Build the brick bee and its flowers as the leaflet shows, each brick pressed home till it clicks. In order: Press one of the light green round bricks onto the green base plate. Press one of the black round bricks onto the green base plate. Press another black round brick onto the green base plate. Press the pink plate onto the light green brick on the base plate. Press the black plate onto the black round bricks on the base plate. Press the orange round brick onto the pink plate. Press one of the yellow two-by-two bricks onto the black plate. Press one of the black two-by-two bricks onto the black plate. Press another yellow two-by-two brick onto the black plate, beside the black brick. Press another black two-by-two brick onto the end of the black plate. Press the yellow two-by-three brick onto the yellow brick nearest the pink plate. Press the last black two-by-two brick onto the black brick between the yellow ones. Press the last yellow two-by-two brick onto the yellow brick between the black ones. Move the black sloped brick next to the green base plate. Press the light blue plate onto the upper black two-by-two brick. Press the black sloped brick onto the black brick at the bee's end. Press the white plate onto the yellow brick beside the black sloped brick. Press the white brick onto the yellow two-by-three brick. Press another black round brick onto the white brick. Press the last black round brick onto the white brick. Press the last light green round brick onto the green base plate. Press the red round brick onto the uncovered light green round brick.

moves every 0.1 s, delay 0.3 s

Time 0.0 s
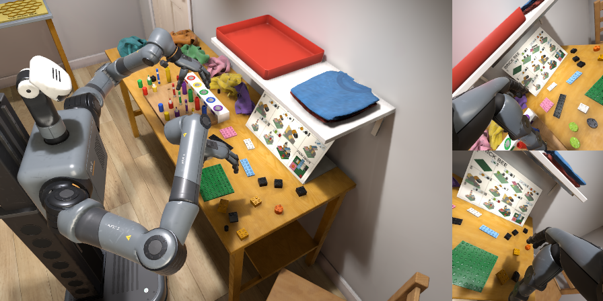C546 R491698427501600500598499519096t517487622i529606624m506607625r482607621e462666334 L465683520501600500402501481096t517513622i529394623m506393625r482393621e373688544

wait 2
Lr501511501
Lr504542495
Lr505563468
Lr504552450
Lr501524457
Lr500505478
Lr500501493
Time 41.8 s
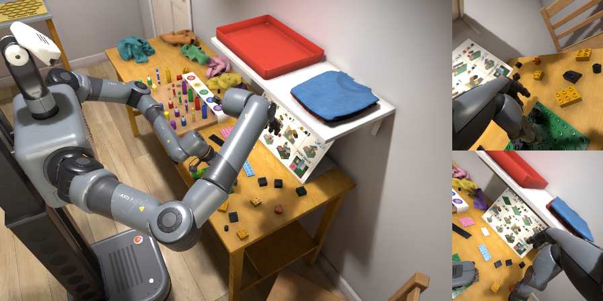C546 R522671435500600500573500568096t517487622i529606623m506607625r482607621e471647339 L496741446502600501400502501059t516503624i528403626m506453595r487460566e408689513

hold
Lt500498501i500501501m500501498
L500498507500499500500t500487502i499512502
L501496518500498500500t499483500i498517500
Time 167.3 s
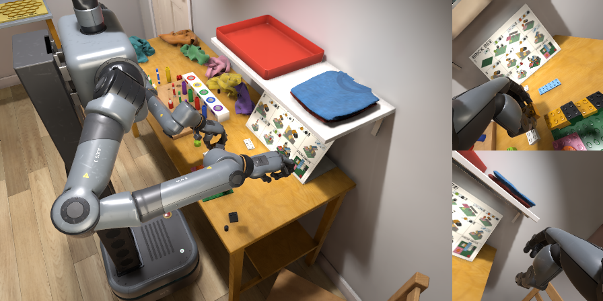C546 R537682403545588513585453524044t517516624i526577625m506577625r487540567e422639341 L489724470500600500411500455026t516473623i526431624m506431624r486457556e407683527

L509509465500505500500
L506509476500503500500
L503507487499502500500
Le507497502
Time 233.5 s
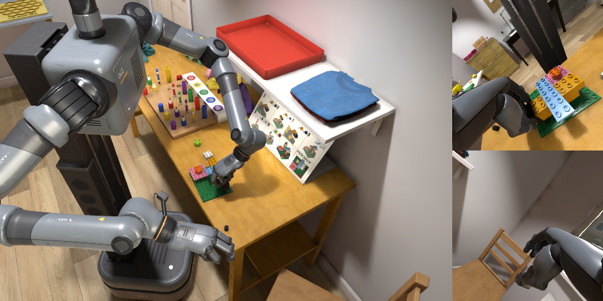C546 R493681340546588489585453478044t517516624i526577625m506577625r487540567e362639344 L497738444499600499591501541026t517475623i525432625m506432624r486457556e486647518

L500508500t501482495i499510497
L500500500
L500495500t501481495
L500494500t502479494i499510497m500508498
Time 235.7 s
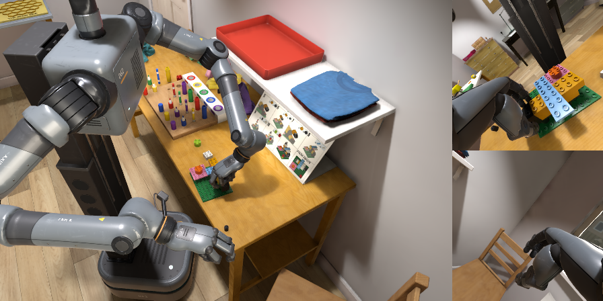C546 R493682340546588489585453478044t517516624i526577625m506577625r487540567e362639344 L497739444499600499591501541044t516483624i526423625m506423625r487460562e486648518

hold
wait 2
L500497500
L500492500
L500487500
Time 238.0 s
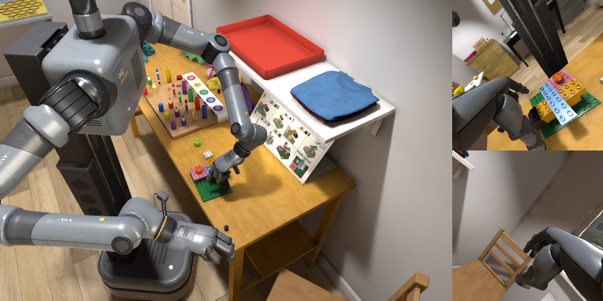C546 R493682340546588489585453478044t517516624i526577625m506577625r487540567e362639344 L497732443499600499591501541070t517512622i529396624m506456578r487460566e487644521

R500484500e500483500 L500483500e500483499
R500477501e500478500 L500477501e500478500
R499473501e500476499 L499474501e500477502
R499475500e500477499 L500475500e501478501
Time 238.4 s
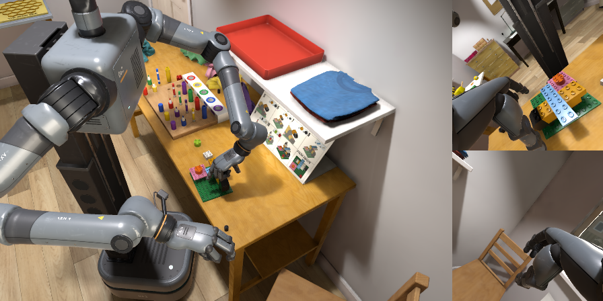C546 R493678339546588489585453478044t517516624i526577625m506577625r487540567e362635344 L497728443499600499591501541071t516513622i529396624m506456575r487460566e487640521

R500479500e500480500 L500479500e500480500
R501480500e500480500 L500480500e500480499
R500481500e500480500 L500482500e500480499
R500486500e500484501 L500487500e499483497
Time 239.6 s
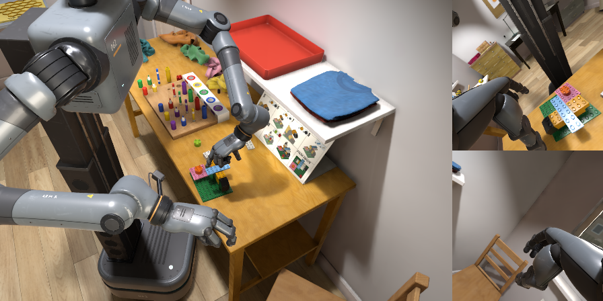C546 R493662339546588489585453478044t517516624i526577625m506577625r487540567e362619344 L497712443499600499591501541071t516513622i529396624m506456575r487460566e487624520

L492474514498484499500t500489501i499511499
L490479519498482499500t500490497i499510494
L489484523498481499500t500490493i499511488e484482542
L490491525498481499500t500490488i500504493
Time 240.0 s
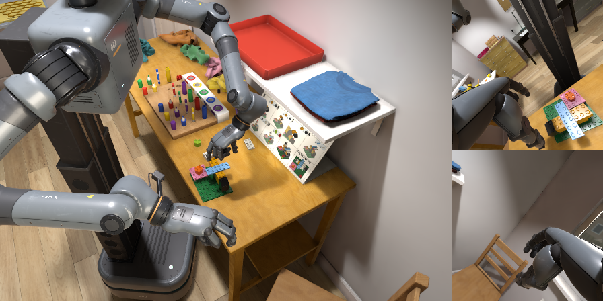C546 R493662339546588489585453478044t517516624i526577625m506577625r487540567e362619344 L495702447501600497582501557053t517502624i528408625m506456575r487460567e485618533

L492497526498481499500t500496493i500503493
L494502526498481499500t500497495i500500499
L495506525498481499500t500498502i500505498m500500499r500500499
L497509524498482498500t500499498i500500499r500500501
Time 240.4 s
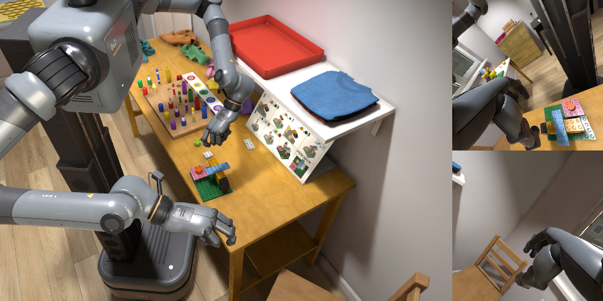C546 R493662340546588489585453478044t517516624i526577625m506577625r487540567e362618344 L491697456504600495566501575036t517490615i527418616m506456575r487460567e480613547

L499511523499482498500t500498500i500502499r500500499
L500513522499481498500t500495499i500504499m500500497r500500498
L501514521499481497500t500501499i500499500m500500501r500500501
L503515520499481497500t500502498m500500501r500500501
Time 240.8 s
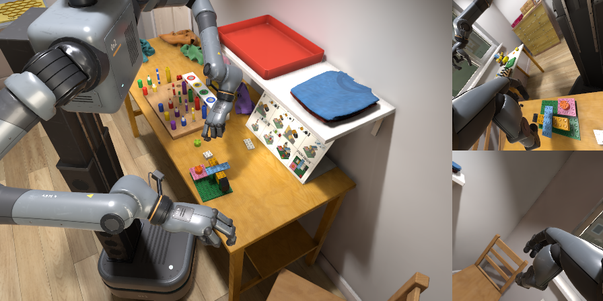C546 R493662340546588489585453478044t517516624i526577625m506577625r487540567e362618344 L490701468508599494539502592033t517488613i527420613m506456574r487460567e466609562

L503515519499481497500
L504516519499481497500
L506517519499481497500
L507519519500481497500
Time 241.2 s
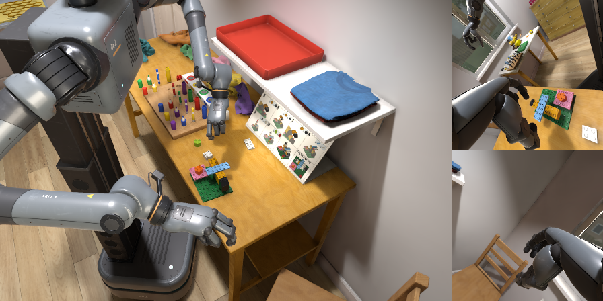C546 R493662340546588489585453478044t517516624i526577625m506577625r487540567e362618344 L490706476512599495515503599033t517488612i527420613m506456575r487460567e459609567

L508520519500481497500
L510521519501481497500
L511521519501481497500
L514524521501481496500
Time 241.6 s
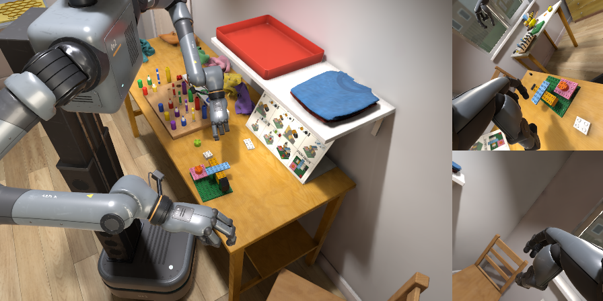C546 R493662340546588489585453478044t517516624i526577625m506577625r487540567e362618344 L493714484517599499487504599034t517489611i527419613m506456575r487460567e446617571

L517527523501482496500
L522532525501489498500
L527536527
L534537525
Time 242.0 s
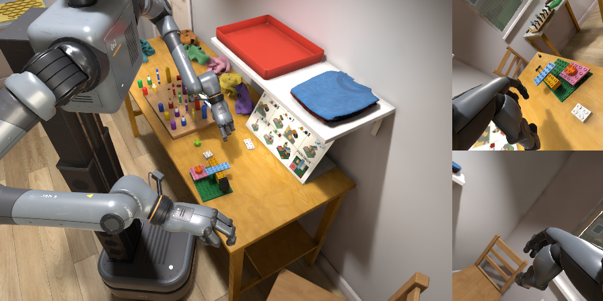C546 R493662340546588489585453478044t517516624i526577625m506577625r487540567e362618344 L499725494521598505457504590034t517489611i527419613m506456575r487460567e427633568

R501501500 L537535522
L538530519
L536523515
L531514509
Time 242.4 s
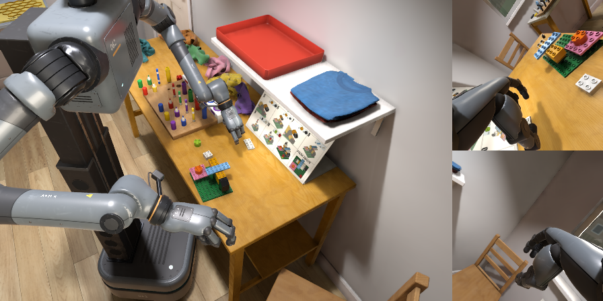C546 R493662340546588489585453478044t517516624i526577625m506577625r487540567e362618344 L512741505521598506455504589034t517489611i527419613m506456575r487460567e439636563

R500499500 L524507506
L512503503
L504501501
hold
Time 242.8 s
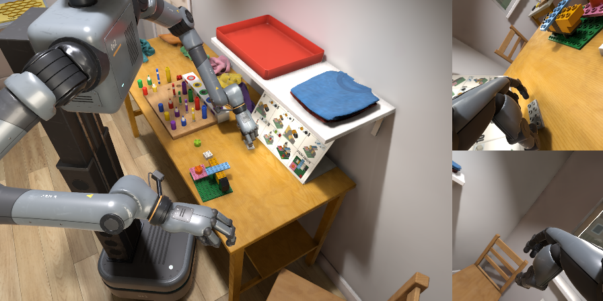C546 R493662339546588489585453478044t517516624i526577625m506577625r487540567e362618344 L525747510521598506455504589034t517489611i527419613m506456575r487460567e452635558

hold
hold
hold
L501500500
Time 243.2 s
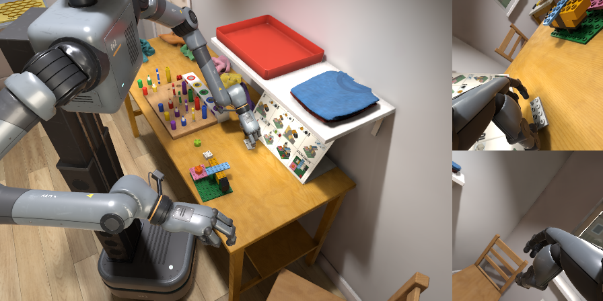C546 R493661340546588489585453478044t517516624i526577625m506577625r487540567e362618344 L527748510521598506454504589034t517489611i527419613m506456575r487460567e456635556

hold
L499502500500499500500
L498507500
L498509500499499500500
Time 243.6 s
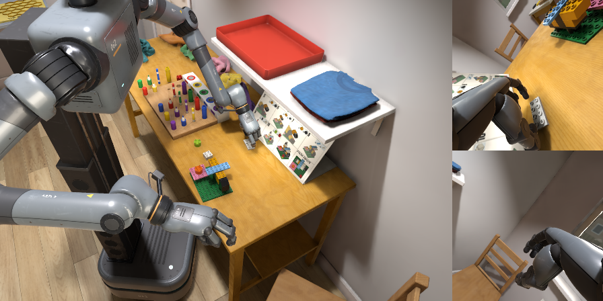C546 R493661340546588489585453478044t517516624i526577625m506577625r487540567e362618344 L527748510521598506455504589034t517489611i527419613m506456575r487460567e456635555

hold
L500502501
hold
L500500500
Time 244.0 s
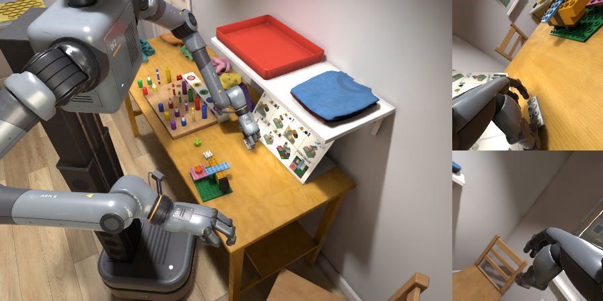C546 R493661340546588489585453478044t517516624i526577625m506577625r487540567e362618344 L526751510521598506453505588034t517489611i527419613m506456575r487460567e456637554

hold
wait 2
L500502500
L499505499
L499505499
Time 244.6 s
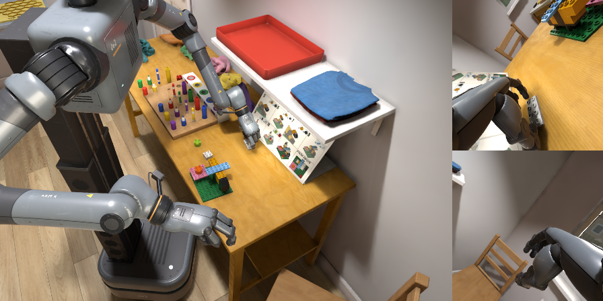C546 R493661340546588489585453478044t517516624i526577625m506577625r487540567e362618344 L527751510521598506453505588034t517489611i527419613m506456575r487460567e456637554

L499505500
hold
hold
hold
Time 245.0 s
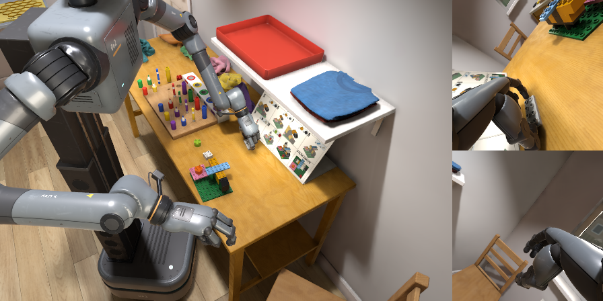C546 R493661340546588489585453478044t517516624i526577625m506577625r487540567e362618344 L526752510521598506453505588034t517489611i527419613m506456575r487460567e456638553

Lt500496496i500503496
Lt500494496i500505496
Lt500499500i500502500
Lt500498501i499506501m500500499r500500499
Lt500497501i499508501m500500497r500500497
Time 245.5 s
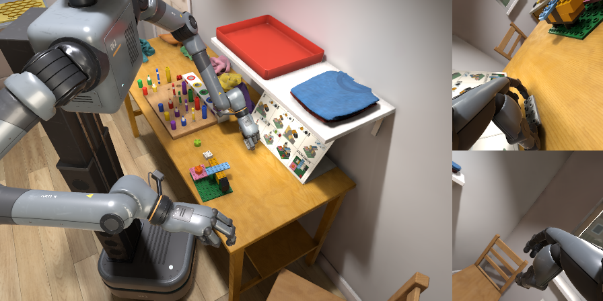C546 R493661340546588489585453478044t517516624i526577625m506577625r487540567e362618344 L526753510521598506453505588034t517488611i527419612m506456575r487460567e456638553

Li499507499
Lt501495499m500500497r500500497
Lm500500497r500500497
hold
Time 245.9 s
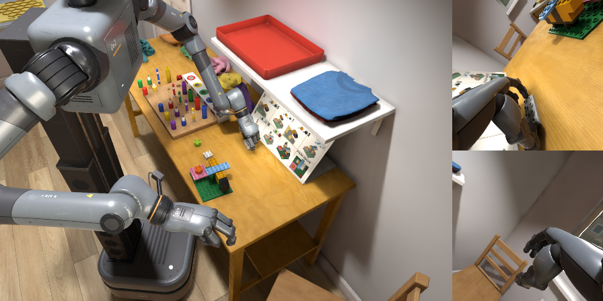C546 R493661339546588489585453478044t517516624i526577625m506577625r487540567e362618344 L526753510521598506453505588034t517488611i527419613m506456573r487460565e456638553

Lm500500497r500500497
L500499500
L500497500m500500497r500499498
L501495500
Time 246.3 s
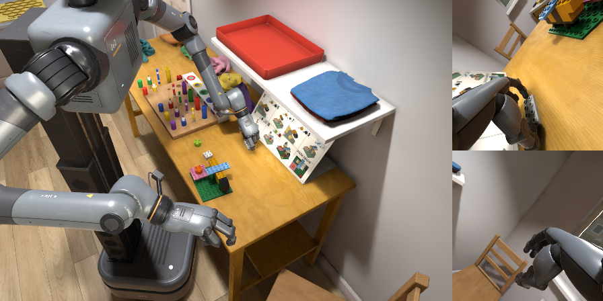C546 R493661340546588489585453478044t517516624i526577625m506577625r487540567e362618344 L526753510521598506453505588034t517488611i527418612m506456570r487460562e456638553

L501495500
L500497500m500499498r500499499
hold
L500499500
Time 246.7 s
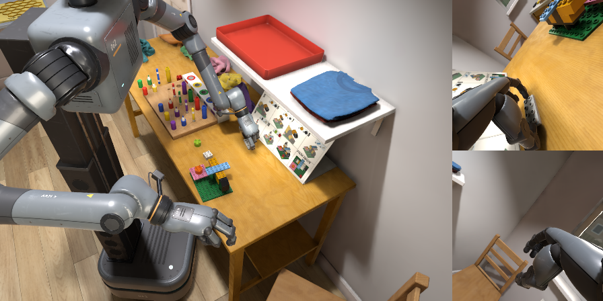C546 R493661340546588489585453478044t517516624i526577625m506577625r487540567e362618344 L526752510521598506453505588034t517488611i527418612m506456567r487459559e456638553

hold
L502499499
L507494492500499500500
L514488483500497500500
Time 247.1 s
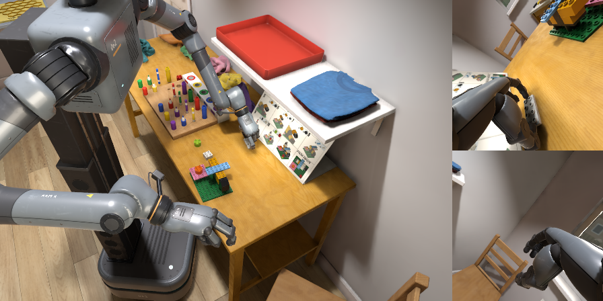C546 R493661340546588489585453478044t517516624i526577625m506577625r487540567e362618344 L526751510521598506453505588035t517488611i527418612m506455565r487458558e455637554

L523486473500495500500
L530487466500494500500
R500501499 L535488460501492500500
L537490458501491500500
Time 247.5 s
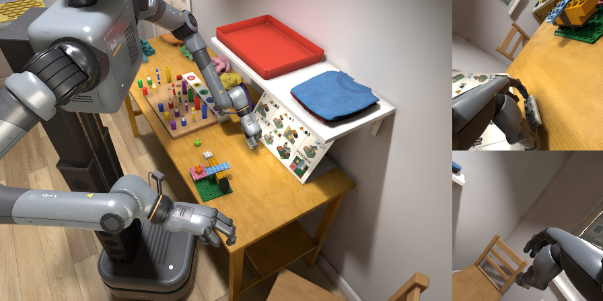C546 R493661340546588489585453478044t517516624i526577625m506577625r487540567e362618344 L529748507521598506451505587035t517488611i527418612m506455565r487458558e456637553

L536491459500491500500
L537491460500491500500
L537492461500490499500
L537491460500488499500
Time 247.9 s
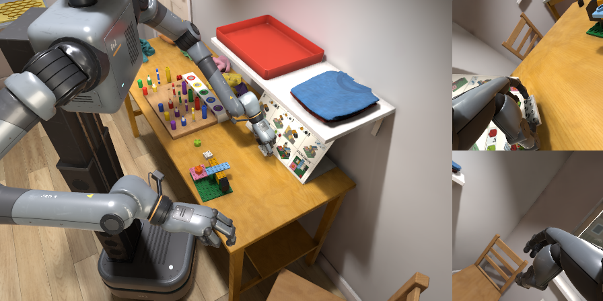C546 R493662339546588489585453478044t517516624i526577625m506577625r487540567e362618344 L546743488519598509441504580035t517488611i527418612m506455565r487458558e462646538

R500500500 L535491460501486500500
L532490461501485499500
R500500500 L522491468501485499500
L511493475500485499500
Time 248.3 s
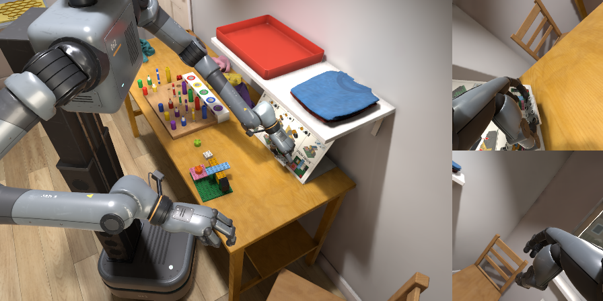C546 R493662339546588489585453478044t517516624i526577625m506577625r487540567e362618344 L559740474518598511430505571035t517488611i527418612m506455565r487458558e467649521

L500493480500484499500
L491493482500483500500
L482492482500483500500
L473492482501482499500
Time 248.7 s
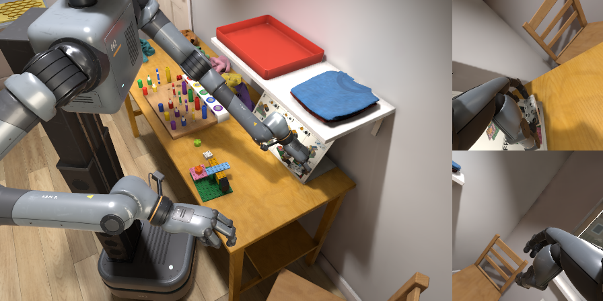C546 R493662339546588489585453478044t517516624i526577625m506577625r487540567e362619344 L569736458514598515414504552035t517488611i527418612m506455565r487458558e470647495

L465492483501481499500
L460492484500481500500
L455491486500481500500e473517502
L452490488500481500500
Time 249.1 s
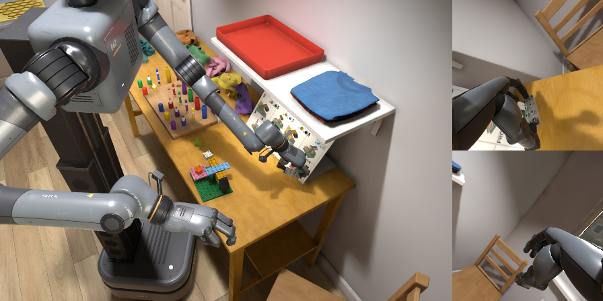C546 R493662340546588489585453478044t517516624i526577625m506577625r487540567e362619344 L561733451510598518405504531035t517488611i527418612m506455565r487458558e465652495

L449490490500481500500
L447489493501481501500e474511502
L446489497501482501500e475510505
L447489501501483501500
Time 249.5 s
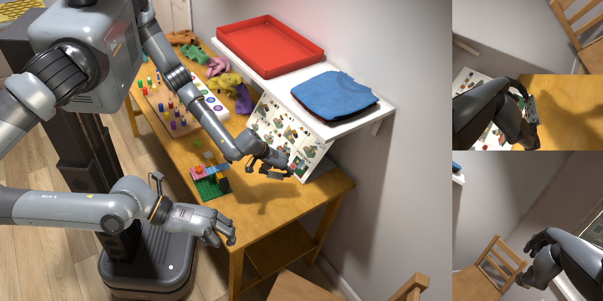C546 R493662340546588489585453478044t517516624i526577625m506577625r487540567e362619344 L540729445504598520400505499035t517488611i527418612m506455565r487458558e448661495

L446490506500482501500
L448491510500482501500e473506507
L453497511501484501500e480504509
L461503512501486502500
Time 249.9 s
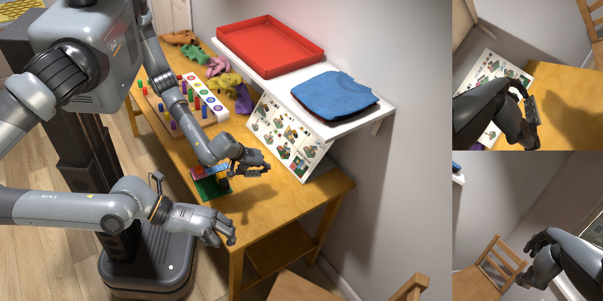C546 R493662339546588489585453478044t517516624i526577625m506577625r487540567e362619344 L517724444499598520404505471035t517488611i527418612m506455565r487458558e435665497

L470511510501489502500
L478518507501492501500
L486523504500495501500
L492524503500497501500
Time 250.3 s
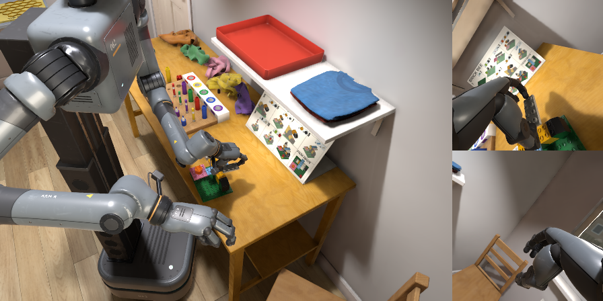C546 R493662340546588489585453478044t517516624i526577625m506577625r487540567e362619344 L500722448494598519413504452035t517488611i527418612m506455565r487458558e428667500

L497516501
hold
hold
hold
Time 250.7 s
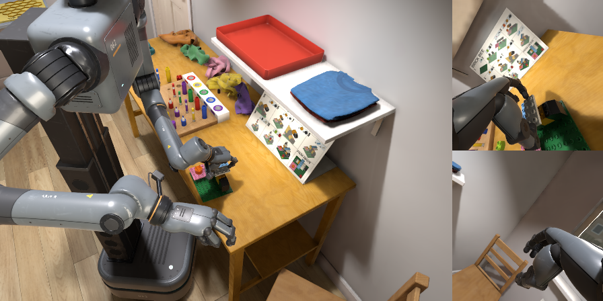C546 R493662339546588489585453478044t517516624i526577625m506577625r487540567e362619344 L492732451491598519418504444035t517488611i527418612m506455565r487458558e424667498

L500500501
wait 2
L500500500
hold
L500502501500502499500
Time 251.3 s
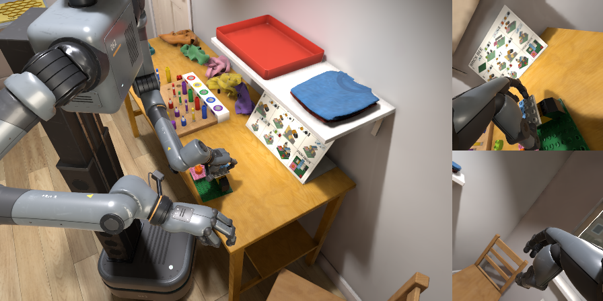C546 R493662340546588489585453478044t517516624i526577625m506577625r487540567e362619344 L493733451491598519417503444035t517488611i527418612m506455565r487458558e424667498

L501505503500503499500
L501507503
L501507502500501500500
L500504500
hold
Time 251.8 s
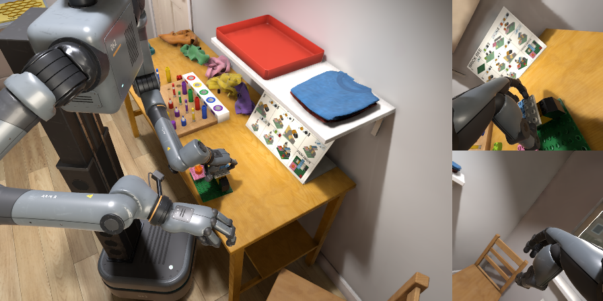C546 R493662339546588489585453478044t517516624i526577625m506577625r487540567e362619344 L493734451492598519416504446035t517488611i527418612m506455565r487458558e424667499

hold
hold
hold
L499504499497500499500
L499504498495500497500
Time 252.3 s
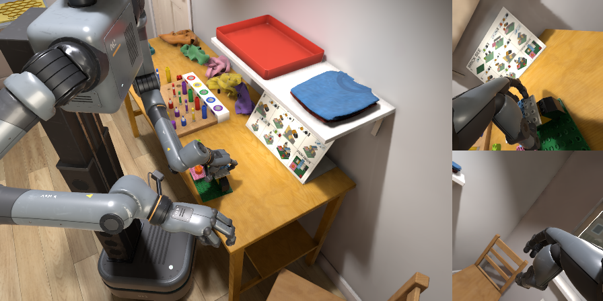C546 R493662340546588489585453478044t517516624i526577625m506577625r487540567e362619344 L493735451493598519416505446034t517488611i527418612m506455565r487458558e424667500

L500503500496500498500
L501502502
L500502503
L499502503500500500500
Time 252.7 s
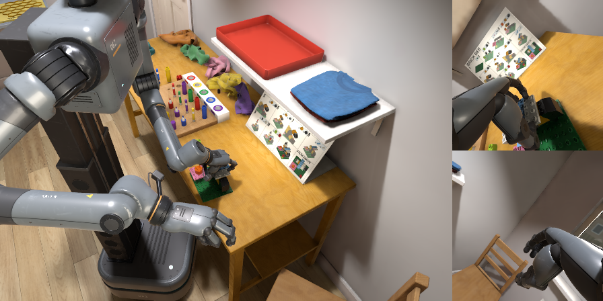C546 R493662340546588489585453478044t517516624i526577625m506577625r487540567e362619344 L493735451497599515416505446032t517486610i527421611m506455565r487458558e423667501

L498502502
L497502501
L498503500
L500505500
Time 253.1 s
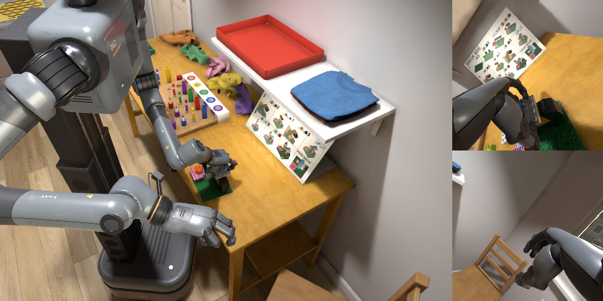C546 R493662339546588489585453478044t517516624i526577625m506577625r487540567e362619344 L493735451497599514416505446032t517487610i527421611m506455565r487458558e422667502

L500512500
L500519500
L499519501
L500517501
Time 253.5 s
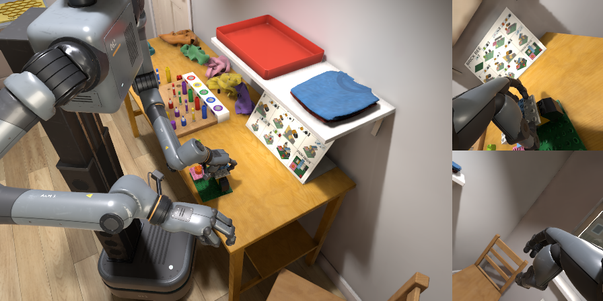C546 R493661340546588489585453478044t517516624i526577625m506577625r487540567e362618344 L493735451497599514416506446032t516487610i527421611m506455565r487458558e422667502

L503500499t501497499i500504499
L500488500
L498489501i500501499
Lt500496498i500503498
